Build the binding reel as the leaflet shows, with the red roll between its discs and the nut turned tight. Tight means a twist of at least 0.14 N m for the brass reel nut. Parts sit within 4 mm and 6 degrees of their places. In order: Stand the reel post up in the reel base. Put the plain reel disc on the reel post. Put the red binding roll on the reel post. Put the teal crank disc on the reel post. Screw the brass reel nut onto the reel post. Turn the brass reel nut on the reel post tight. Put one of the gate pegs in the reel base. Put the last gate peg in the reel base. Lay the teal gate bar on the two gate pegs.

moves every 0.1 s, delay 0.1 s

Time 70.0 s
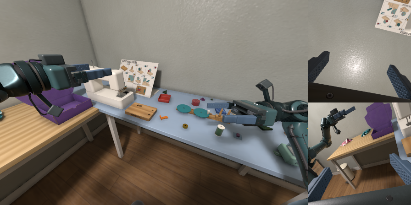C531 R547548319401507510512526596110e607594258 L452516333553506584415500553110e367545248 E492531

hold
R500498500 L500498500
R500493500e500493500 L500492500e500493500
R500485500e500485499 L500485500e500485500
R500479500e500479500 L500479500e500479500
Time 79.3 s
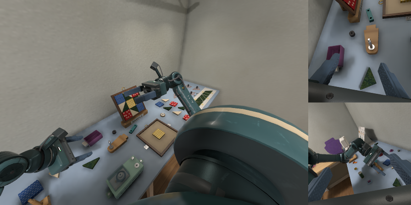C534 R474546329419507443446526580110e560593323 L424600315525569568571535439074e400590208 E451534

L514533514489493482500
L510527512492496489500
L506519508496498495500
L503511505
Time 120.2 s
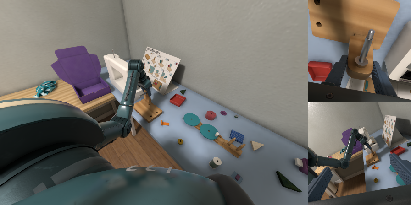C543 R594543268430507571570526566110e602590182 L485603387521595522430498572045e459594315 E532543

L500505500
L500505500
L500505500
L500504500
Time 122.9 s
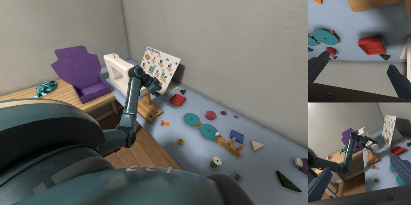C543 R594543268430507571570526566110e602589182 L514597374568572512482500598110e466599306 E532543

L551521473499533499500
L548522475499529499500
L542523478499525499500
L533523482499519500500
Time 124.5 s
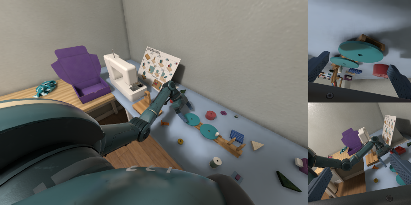C543 R594543268430507571570526566110e602590182 L552621354561571464549502587110e481591310 E532543

L511515493
L510514494
L508510496
L504506497
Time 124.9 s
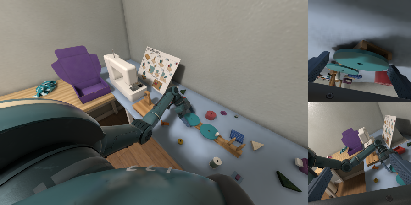C543 R594543268430507571570526566110e602589182 L556627352561571464549503587110e483592308 E532543

L501503499
hold
hold
L500500500500500499460
L500500500500500499460
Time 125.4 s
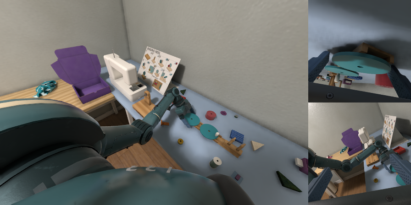C543 R594543268430507571570526566110e602589183 L557628351561571464549502587110e483592308 E532543

L500500500500500500460
L500500500500500500460
L500500500500500500490
L500500500500500500490
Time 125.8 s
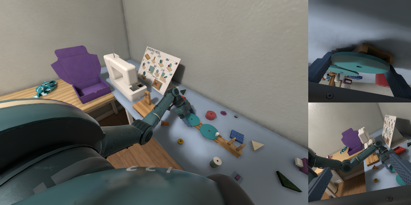C543 R594543268430507571570526566110e602589182 L557628351561570464549502587096e483592307 E532543

L500500500500500500490
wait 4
L500496500
L500491500
L499484501501500500500
L496477502502500499500
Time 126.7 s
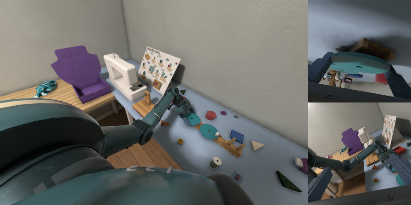C543 R594543268430507571570526566110e602589182 L557626351561571464549502587096e483592307 E532543

L487472503506501496500
L478470505510502494500
L467470508515504491500
L459472510520505490500
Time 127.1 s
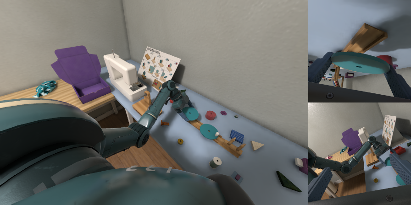C543 R594543268430507571570526566110e602590183 L550614353565570472550488586096e479595306 E532543

L452476512524506491500
L449478512527508492500
L446481513530510494500
L444484513533511497500
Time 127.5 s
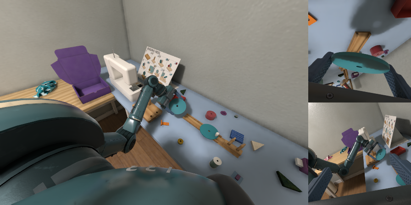C543 R594543268430507571570526566110e602589182 L528603358572569492554451569096e465602303 E532543

L444487513534513500500
L443491512535515503500
L442495512537518505500
L441499512538521507500
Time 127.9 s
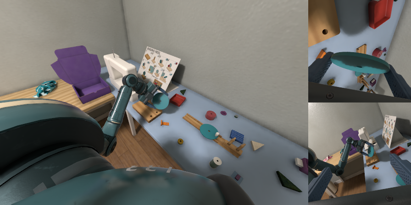C543 R594543268430507571570526566110e602589182 L504598363571569513565428524096e444604300 E532543

L441503512537523509500
L442506512536525511500
L451509511532524511500
L460511512528522510500
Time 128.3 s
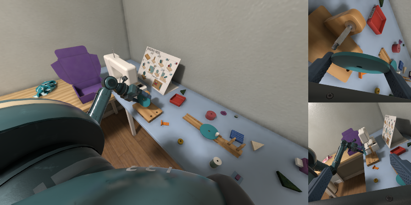C543 R594543268430507571570526566110e602590182 L479600368568568526572442462096e422602294 E532543

L475511512521517508500
L488509511513511505500
L498506509506505503500
L503504506
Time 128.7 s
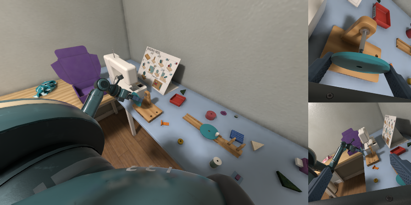C543 R594543268430507571570526566110e602590182 L469604372568567529565463434096e414599291 E532543

L503502503
hold
hold
L501500500
L503499502501500500500
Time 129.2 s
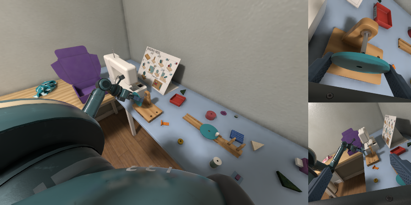C543 R594543268430507571570526566110e602590182 L470605374567568529565464433096e414598292 E532543

L504499503501500499500
L505499503501500499500
L505499503
L505499504501500500500
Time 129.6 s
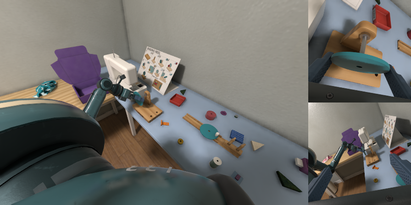C543 R594543268430507571570526566110e602589182 L472604375568567530565464433096e415599293 E532543

L504500504
L504500504
L504500504
L504500504
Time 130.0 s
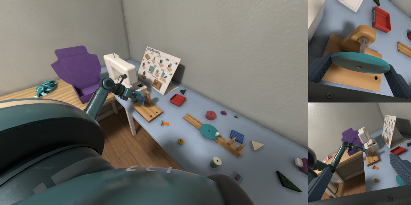C543 R594543268430507571570526566110e602589182 L474604377568567531565465433096e416599294 E532543

L504500504
L504500504
L504500503
L504500503
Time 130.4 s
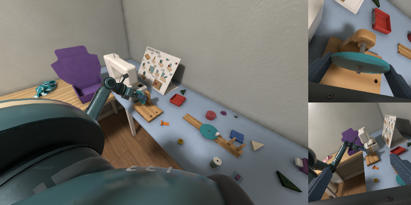C543 R594543268430507571570526566110e602589182 L476604378568567531565465433096e417598296 E532543

L504500504
L504500504
L504500504
L504500504
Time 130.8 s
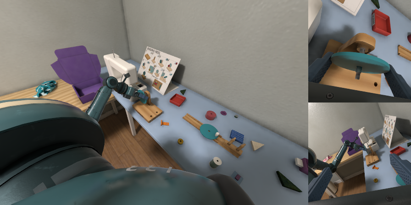C543 R594543268430507571570526566110e602589182 L478604380568567531565465433096e419598298 E532543

L505500504
L505500503
L504499503
L504499504
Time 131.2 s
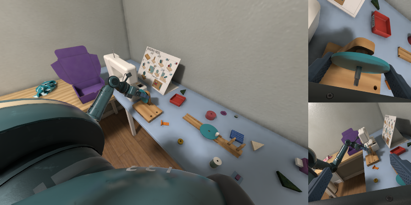C543 R594543268430507571570526566110e602589182 L480604381568567531565465433096e420598299 E532543

L504500504
L504500504
L504500504
L504500504
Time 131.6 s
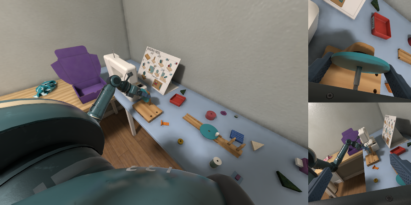C543 R594543268430507571570526566110e602590182 L481604383568567531565465433096e421597301 E532543

L504500504
L504500503
hold
hold
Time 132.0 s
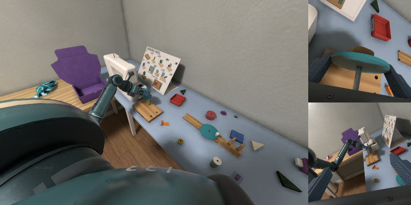C543 R594543268430507571570526566110e602589182 L483604385568567531565465433096e423597303 E532543

L500500500500500500514
hold
hold
hold
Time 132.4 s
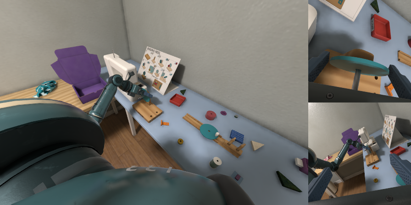C543 R594543268430507571570526566110e602589182 L483604385568567531565465433110e423597303 E532543

hold
hold
L497497498
L494494496
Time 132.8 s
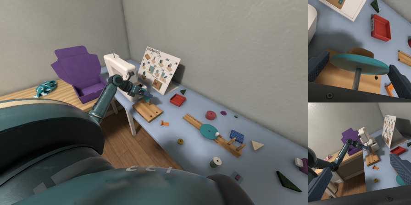C543 R594543268430507571570526566110e602589182 L483604385568567531565465433110e423597303 E532543

L490489491501501500500
L488484487502503501468
L493478482506508503500
L503474477510513505500
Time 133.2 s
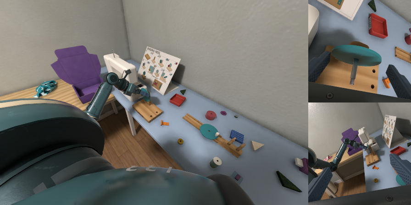C543 R594543268430507571570526566110e602590183 L479598380568567530563467430102e419596301 E532543

L517473474516520508500e495494505
L530474473521527510500
L539475474525531511500
L543479474527533512500
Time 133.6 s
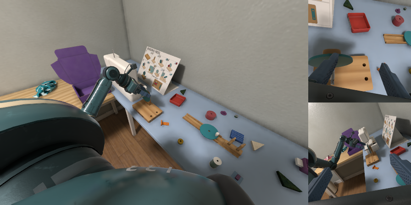C543 R594543268430507571570526566110e602589183 L488587369568568526539496408078e416593303 E532543

L544484477528534512500
L545489479528533511500
L546494482529534511500
L546499484529534511500e526493520
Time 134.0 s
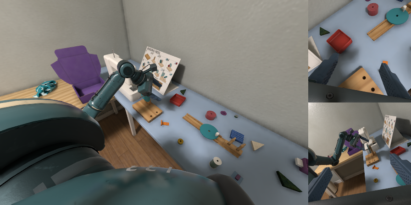C543 R594543268430507571570526566110e602589182 L507581359567571521488539409078e420587313 E532543

L547503486530534511500
L547506488531533511500
L547510491531533511500
L547514493531533511500
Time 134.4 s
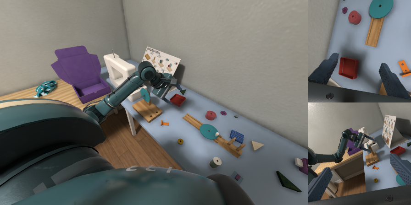C543 R594543268430507571570526566110e602590182 L528582354564574521441565452078e431584321 E532543

L547517495531533511500
L548520496531533512500
L549523498531532512500
L548526500531531511500
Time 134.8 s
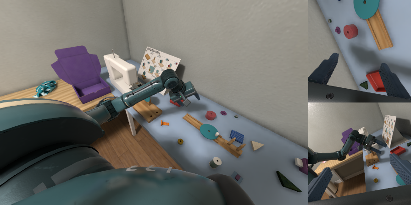C543 R594543268430507571570526566110e602590182 L548590352561575524421559518078e445581327 E532543

L547529501531530511500
L547531502531530512500
L544532504527526511500
L539532505523522509500
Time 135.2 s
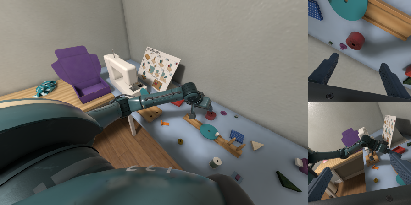C543 R594543268430507571570526566110e602590182 L566601352560574530431529566078e460578329 E532543

L531529505516516506500
L522523505510510503500
L512516504505504501500
L506511503
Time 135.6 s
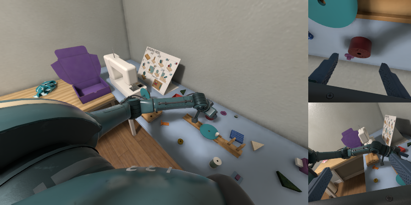C543 R594543268430507571570526566110e602590182 L581614354561572534449502586078e472576327 E532543

hold
hold
L500501500
hold
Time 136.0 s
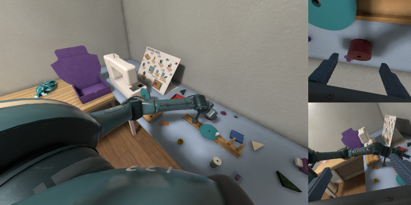C543 R594543268430507571570526566110e602590182 L582615355561571534449502586078e474577326 E532543

hold
L502502501
L504505502
L508510504
